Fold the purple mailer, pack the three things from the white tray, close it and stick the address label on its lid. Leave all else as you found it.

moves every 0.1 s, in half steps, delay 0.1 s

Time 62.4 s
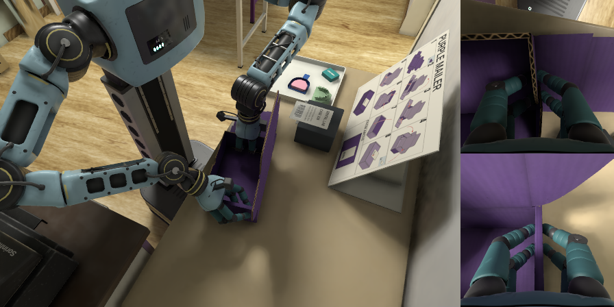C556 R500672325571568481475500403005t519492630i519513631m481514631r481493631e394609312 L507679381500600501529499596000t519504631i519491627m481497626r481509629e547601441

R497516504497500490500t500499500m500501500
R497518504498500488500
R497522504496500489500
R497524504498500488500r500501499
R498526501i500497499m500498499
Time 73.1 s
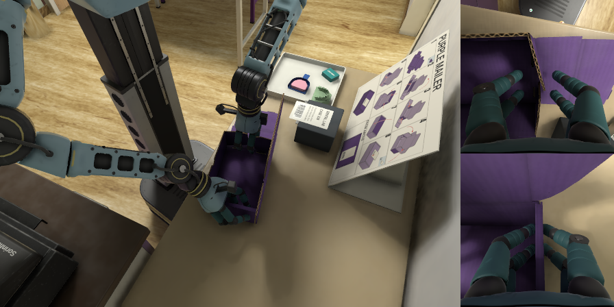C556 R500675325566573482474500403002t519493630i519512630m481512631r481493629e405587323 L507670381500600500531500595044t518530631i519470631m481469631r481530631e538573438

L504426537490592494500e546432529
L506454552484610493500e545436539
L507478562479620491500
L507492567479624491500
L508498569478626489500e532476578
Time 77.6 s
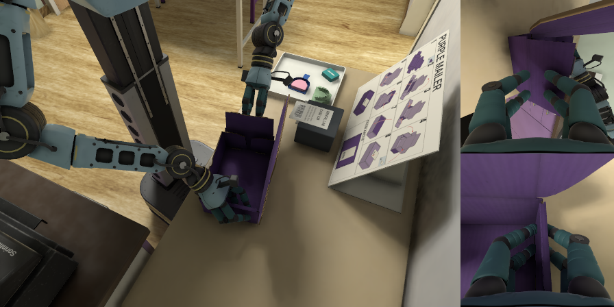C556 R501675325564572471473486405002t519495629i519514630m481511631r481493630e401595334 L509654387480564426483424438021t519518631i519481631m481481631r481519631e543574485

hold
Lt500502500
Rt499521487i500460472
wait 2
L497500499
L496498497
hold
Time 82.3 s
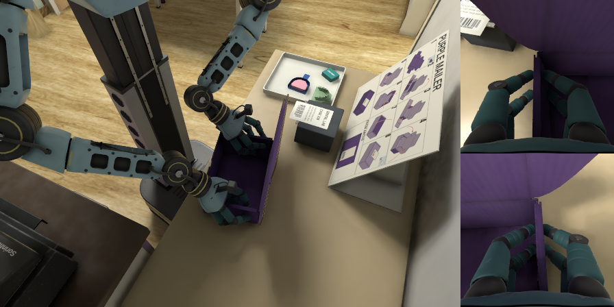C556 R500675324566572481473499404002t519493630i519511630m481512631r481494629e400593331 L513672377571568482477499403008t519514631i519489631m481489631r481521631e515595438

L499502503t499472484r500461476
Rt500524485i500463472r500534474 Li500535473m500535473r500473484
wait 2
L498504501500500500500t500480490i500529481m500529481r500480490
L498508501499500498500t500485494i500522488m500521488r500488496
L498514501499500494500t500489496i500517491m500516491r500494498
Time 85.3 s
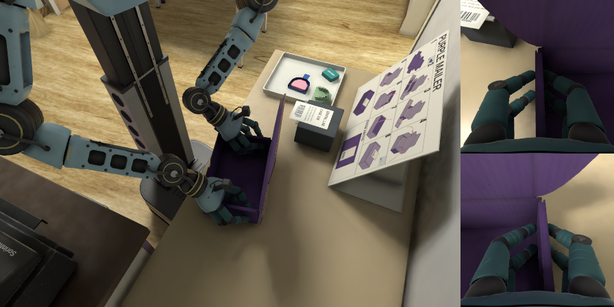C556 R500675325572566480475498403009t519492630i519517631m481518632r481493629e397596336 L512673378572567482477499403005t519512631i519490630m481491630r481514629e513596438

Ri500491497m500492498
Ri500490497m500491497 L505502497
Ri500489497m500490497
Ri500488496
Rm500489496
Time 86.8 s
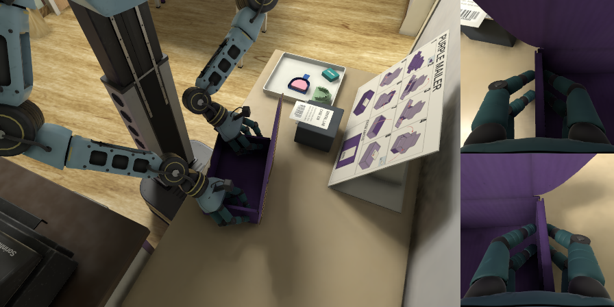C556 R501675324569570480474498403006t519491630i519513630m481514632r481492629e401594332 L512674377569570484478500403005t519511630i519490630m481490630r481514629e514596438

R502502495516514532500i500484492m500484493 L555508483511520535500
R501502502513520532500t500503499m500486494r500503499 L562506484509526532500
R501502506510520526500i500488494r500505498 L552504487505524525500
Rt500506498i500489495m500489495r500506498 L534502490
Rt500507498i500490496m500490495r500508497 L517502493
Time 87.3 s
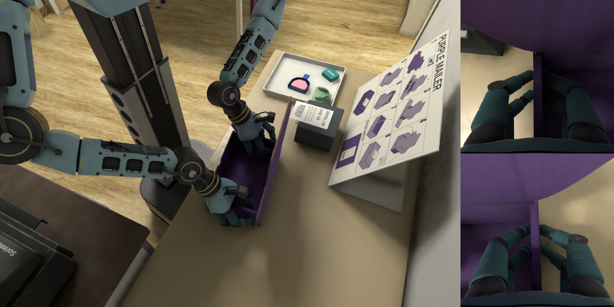C556 R502675323553583479463500407004t519488631i519508627m481510630r481488631e408590326 L522675375552583480464500407005t519511630i519489631m481489630r481514629e525591443

Rt500508498i500491497m500491496r500509497 L508502493500504504500
Rt500509497i500492497r500510496
Rt500510497m500492497 Lt500498499i499506497m499506498
Ri500493497m500492496r500511495
R500500500500500500500t500510496i500493498m500493496r500511495 L500500500500500500500
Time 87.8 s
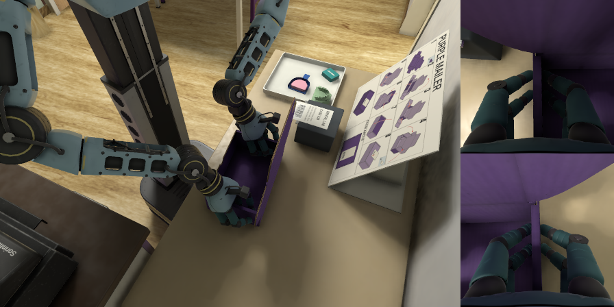C556 R502675323552583479463500407004t519489631i519510628m481511631r481489631e408590326 L523675374551584480463500407005t519511630i519489630m481489630r481514629e526590443

Rt500510496m500493496r500512494
Rt500510495i500493498
Rt500510496m500493497r500512494
Rt499511496i500493498
R499498503500500500500r500512494 L499498503
Rr500512494
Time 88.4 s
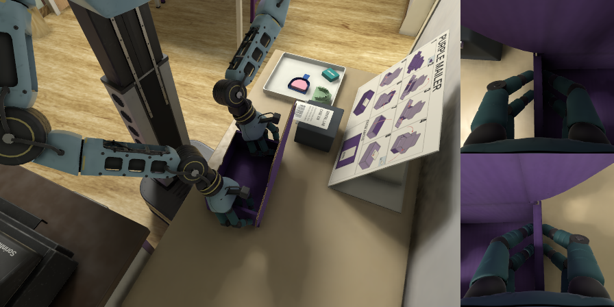C556 R502675323552583479463500407004t519491631i519512629m481513630r481491630e408590326 L522675374551584480463500407006t519511630i519489630m481490630r481514629e526590443

Rt500510495i500492498r500512494
R498500501t500510495m500492498
Rt500503496i500498499m500498498r500506495 Lt500498500i500504499m499503499
Rt500488498i500513501m500511499r500490498 Lt500499500i500501500m500501500
Rt500483499i500519501m500515499r500484499 Lt500501500i500499500m500499500r500501500
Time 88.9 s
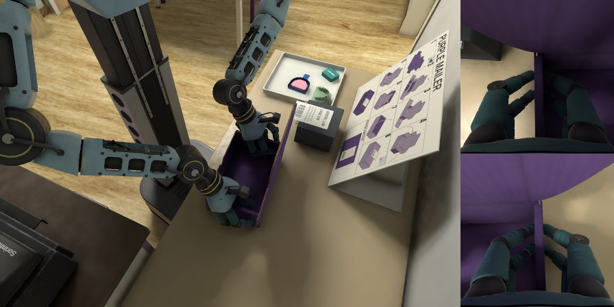C556 R502675323552583479463500407006t519491629i519513630m481514630r481492629e408590326 L522675374551584480462500407006t519512631i519490630m481491630r481514629e527590443

Rt500481500i500521501m500517500r500481500 Lt500503500i500496500m500496500r500503500
Rt500487502i500510500m500510501r500485502 Lt500505500i500495500m500495500r500506501
Ri500502500r500491502 L499500503t500518499i500482500m500480500r500518501
Rr500495502 Lt500528500i500471501m500470501r500529502
Lt500530500i500467500m500467500r500532501
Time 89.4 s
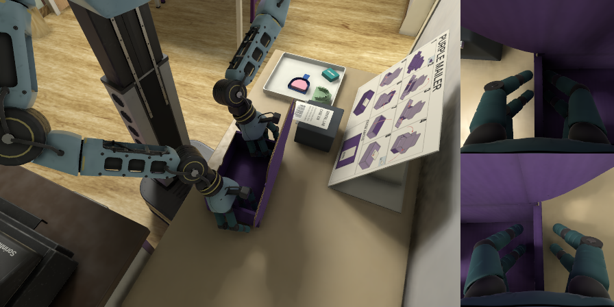C556 R502675323552583480463501407044t519470630i519531631m481530631r481472630e408590326 L522675374551584480463500407028t519524631i519479631m481479631r481524630e527590443

Li500476500m500476500r500520500
Lt500510500
hold
hold
Lr500501500
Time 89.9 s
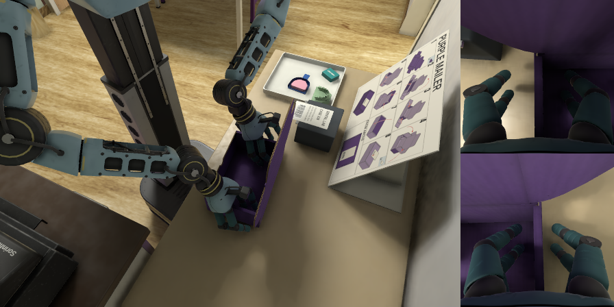C556 R502675323552583480463501407044t519470631i519530631m481530631r481470631e408590326 L522675374551584480463500407082t519550631i519451631m481451631r481549631e526590443

hold
R499492503 L499496503
R493460504500502504500 L497476502
R487424505500500504500 L494452501
R481394506497492506500 L492432502
R478386505490480508500 L490422506
R475406500481458515500e478436457 L491418512498498501500
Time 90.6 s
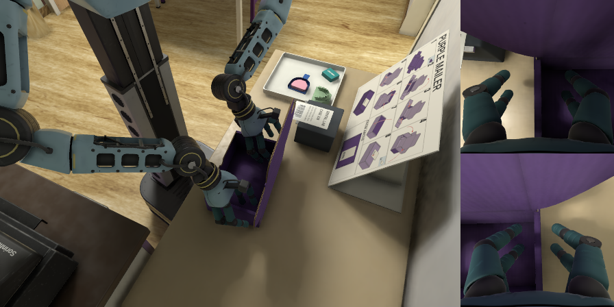C556 R500664323551584480464499407044t519470631i519530631m481530631r481470631e403584322 L521667374551584480463500407082t519550631i519451631m481451631r481550631e530587444

R474432494471438523500e491438459 L493420520497496504500
R474458490464424529500e501444465 L500438546496488509500
R474474487463418532500 L509458570493480513500
R474480487463414532500 L518480593491472517500
R474482487465412531500 L523494604490468519500
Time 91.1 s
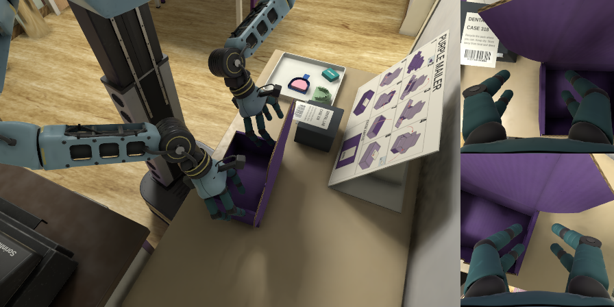C556 R495652321545588483510476403044t519470631i519530631m481530631r481470631e402573315 L521654382548586480469495405082t519550631i519451631m481451631r481550631e537583454

R474482487466412530500 L528502608491466521500
R476484486468410529500 L534504607491466521500
R475484484470410528500 L538504605491464521500
R475484484472408527500 L543504602491462521500
R475484484473408526500 L546506600491462521500
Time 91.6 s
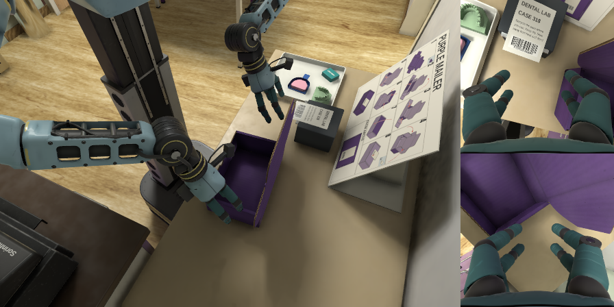C556 R490649318535593487568465436044t519470631i519530631m481530631r481470631e402566312 L527655403539591484494486401082t519550631i519451631m481451631r481550631e542579476

R476484486475406525500 L550508598493462520500
R476484486477406524500e506474490 L554508598493462520500
R475484484479406523500e506472490 L556506597494460522500
R475484484481406524500 L559506593496460521500
R475484484483404523500 L560506592496460521500
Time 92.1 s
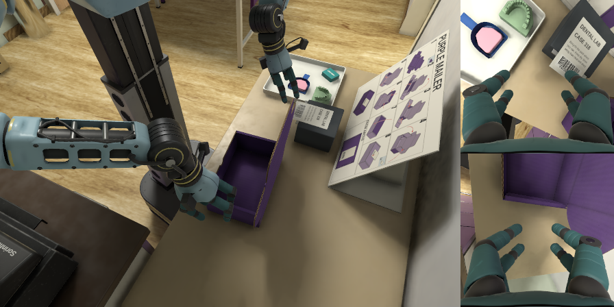C556 R485646315526596491596474497044t519470631i519530631m481530631r481470631e402561310 L538657422529595488523482404082t519550631i519451631m481451631r481550631e541570496

R473484485485404522500 L562508591497460520500
R474484487487404521500 L562508591497460520500
R474486487488404520500 L564508590499460519500
R476486486490402519500 L564506590499458519500
R475484484492402518500 L564506590501458518500
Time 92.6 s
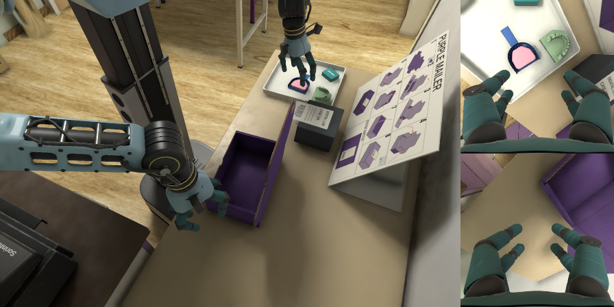C556 R480643312516599496579490560044t519470631i519530631m481530631r481470631e401557309 L550658440517598493551485415082t519550631i519451631m481451631r481550631e538560508

R475484484494402517500 L564506590503458517500
R475484484495402516500 L561506590503458517500
R475486484497402515500 L559508591503458517500
R476486486499408514500e507486496 L556508588503460514500
R479488487499416514500 L550506582503464514500
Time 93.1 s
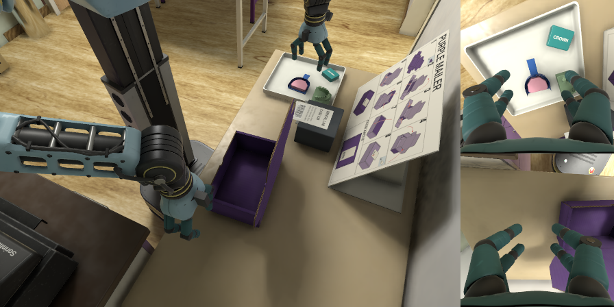C556 R475640309506600499524499597044t519470631i519530631m481530631r481470631e401555308 L563660459506600498574494434082t519550631i519451631m481451631r481550631e536555513

R483490491500436512500 L537502562503474510500
R487494493499458507500 L522502540501482506500
R492496498500476504500 L511500519
R495498498
hold
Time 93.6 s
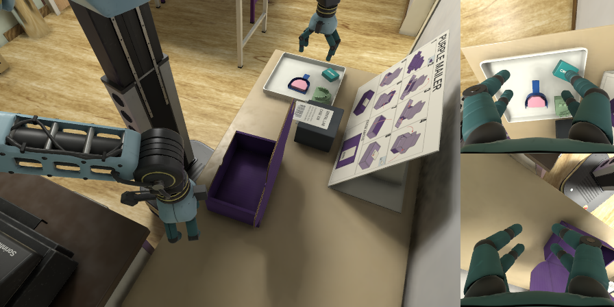C556 R472639307499600500488500599044t519470631i519530631m481530631r481470631e402554308 L569661469500600499584499446082t519550631i519451631m481451631r481550631e535554514

hold
hold
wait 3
R496498500
hold
hold
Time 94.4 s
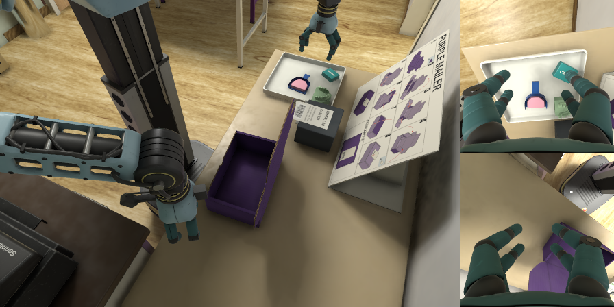C556 R472639307499600500487500599044t519470631i519530631m481530631r481470631e402554308 L569661469500600500584500446082t519550631i519451631m481451631r481550631e535554514

hold
B500499500
B501491501
B503478502
L495496496502500499500 B505463503
B506454504
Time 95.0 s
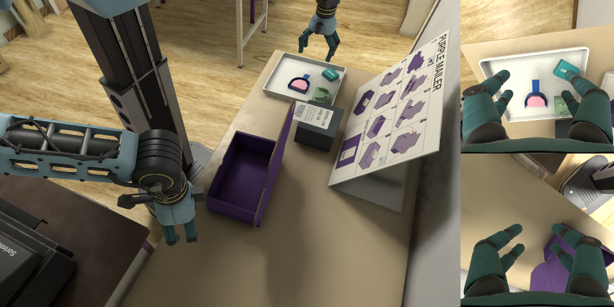C556 R470638303499600499486500599044t519470631i519530631m481530631r481470631e398554300 L566662465500600499584500446082t519550631i519451631m481451631r481550631e530554507

B506451504
B505455504
L499502507 B504465503
B503480502
hold
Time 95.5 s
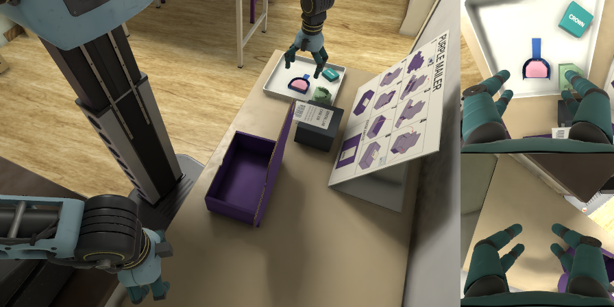C556 R458639280500600501485499599044t519470631i519530631m481530631r481470631e389554281 L553660444501600501585500447082t519550631i519451631m481451631r481550631e519554490

hold
hold
hold
hold
hold
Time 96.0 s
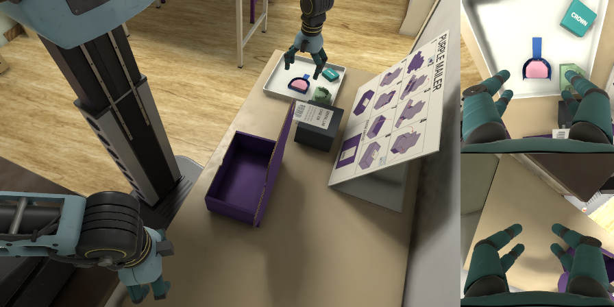C556 R460638282499600500485500599044t519470631i519530631m481530631r481470631e389554282 L554661446500600500585500448082t519550631i519451631m481451631r481550631e519554490

hold
hold
hold
R498496505
R498494505499500498500
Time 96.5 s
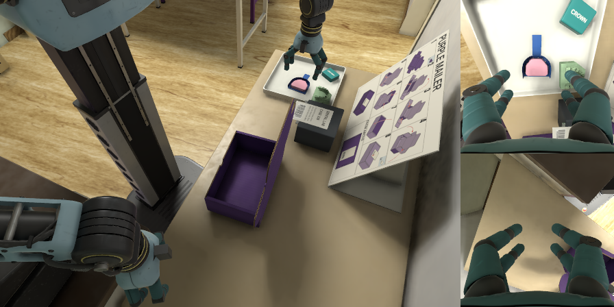C556 R460639282499600500485500599044t519470631i519530631m481530631r481470631e389554282 L554661445500600500585500448082t519550631i519451631m481451631r481550631e519554490

hold
hold
R499498503
hold
hold
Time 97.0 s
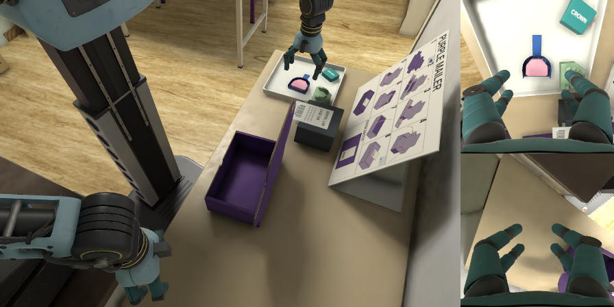C556 R460638282500600500485500599044t519470631i519530631m481530631r481470631e389554282 L553661445500600500585500448082t519550631i519451631m481451631r481550631e519554490

hold
L500536509
L504572516
L503592517
L501584511500500500500
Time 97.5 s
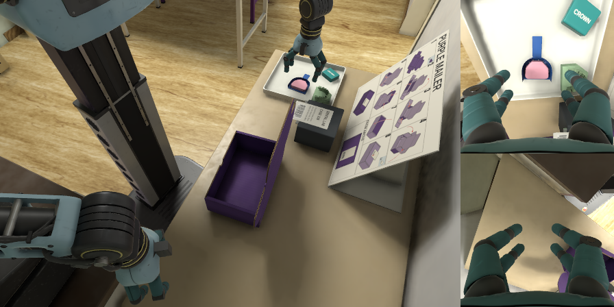C556 R460638282500600500485500599044t519470631i519530631m481530631r481470631e389554282 L554668447500600500585500448082t519550631i519451631m481451631r481550631e520559487

L499562507
L497540504
L497522504
hold
hold
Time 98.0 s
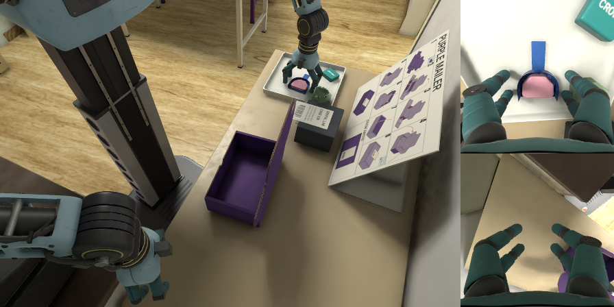C556 R460638282500600500485500599044t519470631i519530631m481530631r481470631e389554282 L554678448500600500585500448082t519550631i519451631m481451631r481550631e521564483

hold
hold
Lt500495500i500505500m500504500r500495500
hold
Lt500495500i500506500m500504500r500495500
Lt500495500i500505500m500504500r500495500
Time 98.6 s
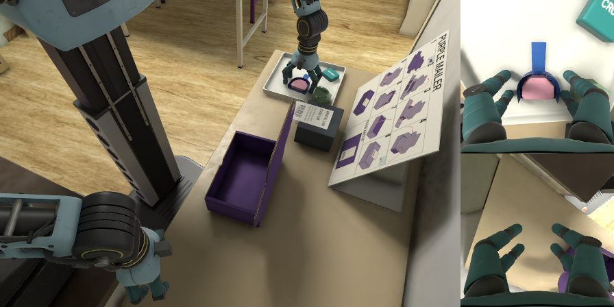C556 R460638282500600500485500599044t519470631i519530631m481530631r481470631e389554282 L554679448500600500585500448075t519546631i519454631m481453631r481546631e521564483

Lt500495500i500505500m500504500r500495500
Lt500495500i500505500m500504500r500495500
Lt500495500i500505500m500504500r500495500
Lt500495500i500505500m500505500r500495500
Lt500495500i500505500r500495500
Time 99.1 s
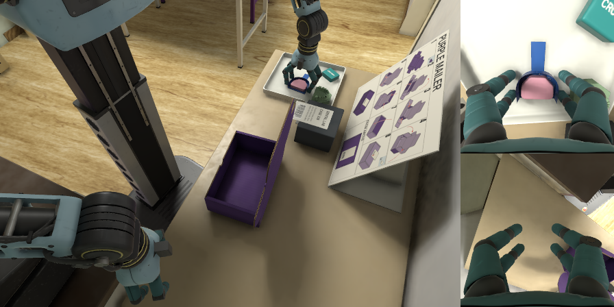C556 R460638282500600500485500599044t519470631i519530631m481530631r481470631e389554282 L554679448500600500585500448061t519538631i519461631m481458631r481540631e521564483

Lt500495500i500505500m500499500r500499500
Lt500495500i500505500m500499500r500501500
Lt500495500i500505500r500501500
Lt500495500i500505500
Lt500495500i500505500
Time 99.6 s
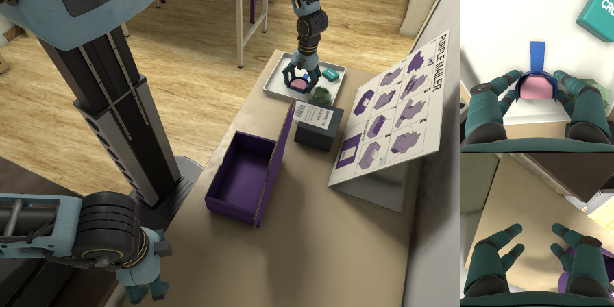C556 R460638282500600500485500599044t519470631i519530631m481530631r481470631e389554282 L554679448500600500585500448047t519531631i519468631m481458631r481540631e521564483

Lt500495500i500505500
Lt500499500i500501500m500501500r500499500
Lt500496499i500508499m500509500r500491500
Lt500491497i500515496m500517498r500483498
Lt500488496i500520494m500522497r500478496
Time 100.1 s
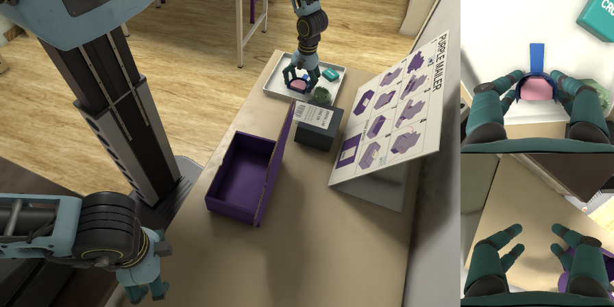C556 R460638282500600500485500599044t519470631i519530631m481530631r481470631e389554282 L554679448500600500585500448038t519526631i519472631m481460631r481539631e521564483

Li500515495
Lt500492498i500513496r500479496
hold
Lm500520497
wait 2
L501472502
L498446501500496500500
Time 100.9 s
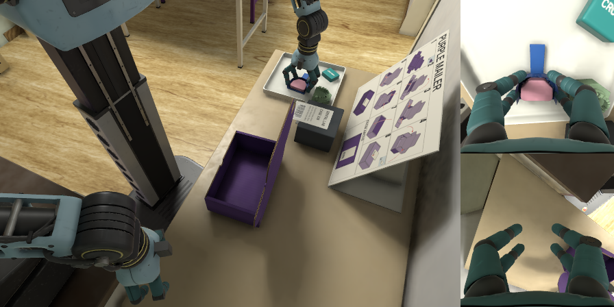C556 R460638282500600500485500599044t519470631i519530631m481530631r481470631e389554282 L554678448500600500585500448029t519522629i519476630m481461631r481538631e521564483

L479420479500482500500
L456408449500464500500
L428414412500444500500
L410430383500428500500
L404446364500420500500
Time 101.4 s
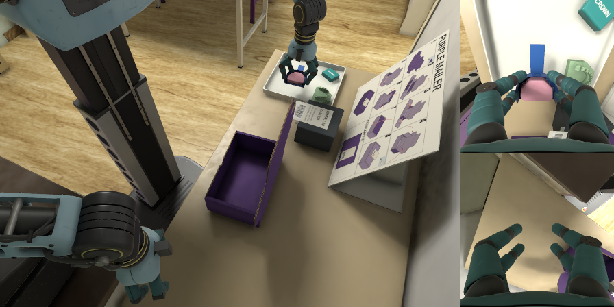C556 R460638282500600500485500599044t519470631i519530631m481530631r481470631e389554282 L545662437500600500596500471029t519522629i519476630m481461631r481538631e520557488

L402458353498416501500
L404466348498418501500e531552432
L407472346498418501500e534562413
L413478343500418500500
L415484339500420500500
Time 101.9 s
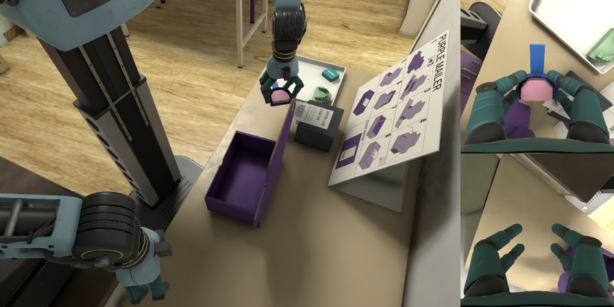C556 R460638282500600500485500599044t519470631i519530631m481530631r481470631e389554282 L527656406500600500596500528029t519522629i519476630m481461631r481538631e525567475

L417488338498420501500
L419492334498420501500
L422498335498420501500t499494499i500512497
L424502334497420499500
L427506339497422499500
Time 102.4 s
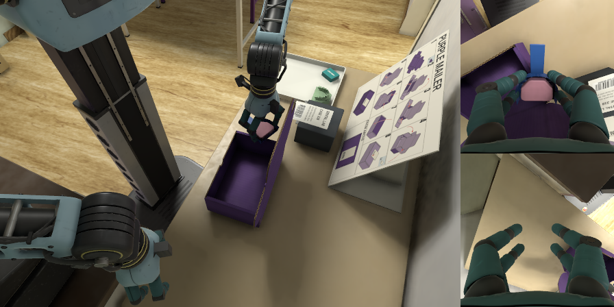C556 R460638282500600500485500599044t519470631i519530631m481530631r481470631e389554282 L512655373500600501567499574030t519522630i519476630m481461631r481537631e525583446

L433508350497426499500
L449506391498444501500
L469502435498466501500
L487500473497484499500
L496500493
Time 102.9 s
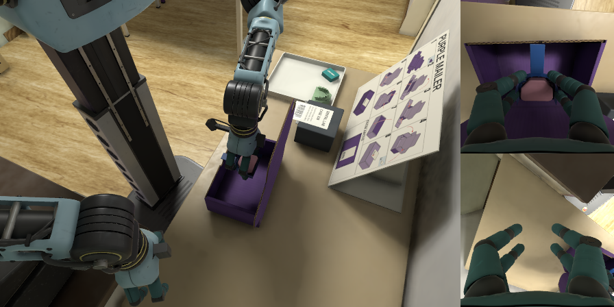C556 R459638282500600500485500599044t519470631i519530631m481530631r481470631e389554282 L502656351500600501537499593030t519522630i519476630m481461631r481537631e516589426

hold
R499498503
hold
hold
hold
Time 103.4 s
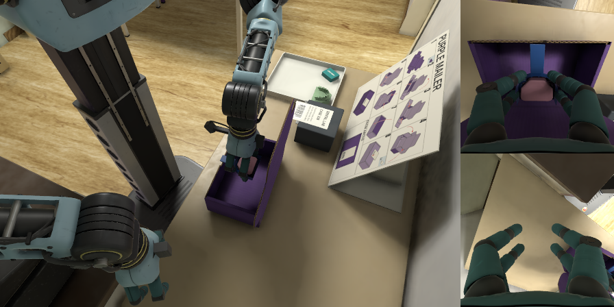C556 R459638282500600500485500599044t519470631i519530631m481530631r481470631e389554282 L502656351500600500536500593030t519522630i519476630m481461631r481537631e516589426

hold
L501498506
hold
hold
hold
hold
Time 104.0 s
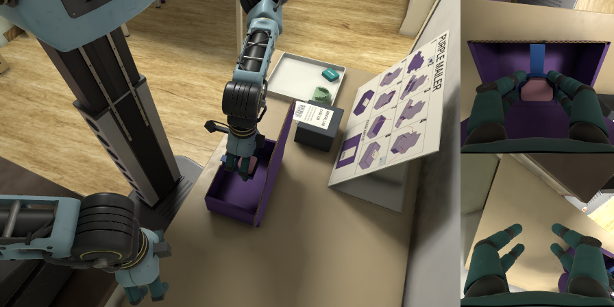C556 R459638282500600500485500599044t519470631i519530631m481530631r481470631e389554282 L502656351500600500536500593030t519522630i519476630m481461631r481537631e516589426

L512522498
L527546492
L534564488
L534568488
L526568493
L514566497e479506475
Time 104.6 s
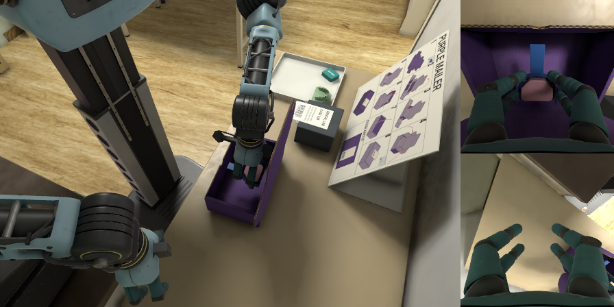C556 R459638282500600500485500599044t519470631i519530631m481530631r481470631e389554282 L507666349500600500536500593030t519522630i519476630m481461631r481537631e513591422

L507564501
L503558501
L501542502
hold
hold
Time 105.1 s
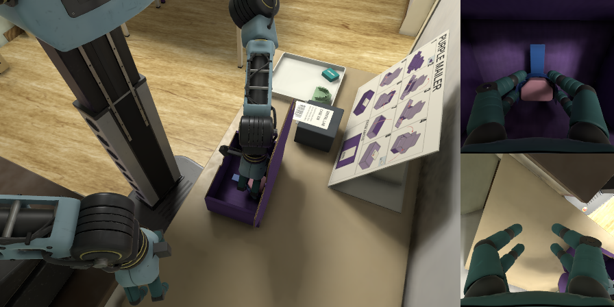C556 R459638282500600500485500599044t519470631i519530631m481530631r481470631e389554282 L509678348500600500536500593030t519522630i519476630m481461631r481537631e509592419

hold
hold
hold
Lt500497500i500506499m500510499r500489499
Lt500499500i500499500m500499500r500499500
Lt500502500i500498500m500498500r500502500
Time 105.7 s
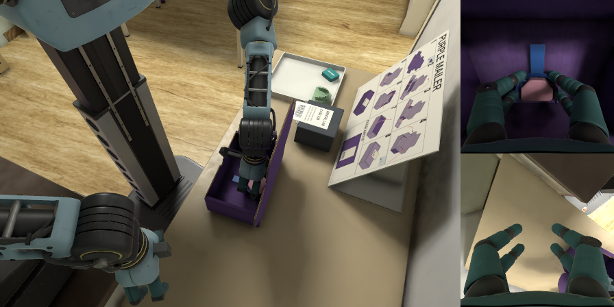C556 R459638282500600500485500599044t519470631i519530631m481530631r481470631e389554282 L509678348500600500536500593031t519523630i519475630m481460631r481538631e509592419

Lt500504500i500496500m500496500r500504500
Lt500516500i500486500m500491500r500510500
Lt500523501i500478501m500483500r500518500
Li500482501m500488500r500513500
Lt500510500i500489500m500496500r500504500
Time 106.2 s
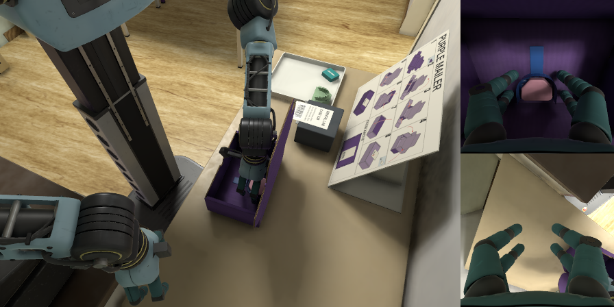C556 R459638282500600500485500599044t519470631i519530631m481530631r481470631e389554282 L509678348500600500536500593070t519544631i519457631m481446631r481553631e509592419

Lm500505500r500495500
Lm500507500
Lr500495500
hold
hold
hold
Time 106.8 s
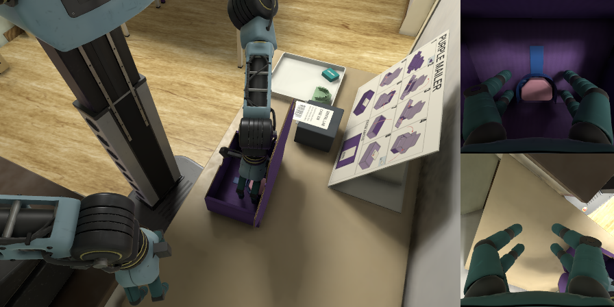C556 R459638282500600500485500599044t519470631i519530631m481530631r481470631e389554282 L509678348500600500536500593077t519547631i519453631m481452631r481548631e509592419

L497478504
L496438505
L494402510500498500500
L495382524500494500500
L498390554500482500500
L503414597501466502500
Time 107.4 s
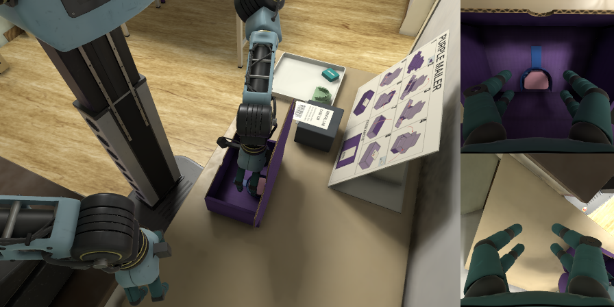C556 R459638282500600500485500599044t519470631i519530631m481530631r481470631e389554282 L508664350500600499534501594077t519547631i519453631m481452631r481547631e516589426

L510438634503450501500e540486629
L519454657503442501500
L527464664503436501500
L539472664501432502500
L553478661501430502500
